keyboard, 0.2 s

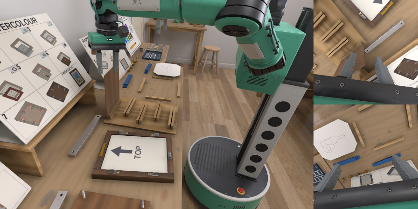R 43 206 1102, 0 100 0, -33 0 -94, 110. L -152 259 615, -4 100 -3, -85 -5 -52, 42. Base. Camera 1316, 4 54 84, 100 -7 0

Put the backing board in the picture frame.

L> a4 r3 w22 i1 e15 l1
